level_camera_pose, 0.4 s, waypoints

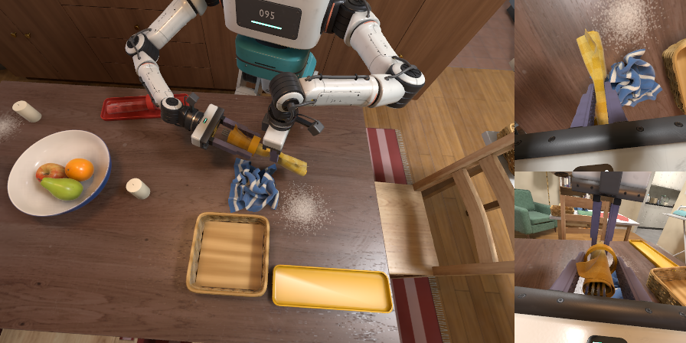R -6 615 377, 92 19 -34, -35 0 -94, 59. L 66 628 353, 0 100 0, -36 0 -93, 18. Base. Camera 754, 2 90 43, 100 -2 0
R499654344592519466465500406059 L517657338500600500464500407018 B500500500

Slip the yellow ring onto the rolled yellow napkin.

R501654343592520465465500406054 L517657338500600501464501407012
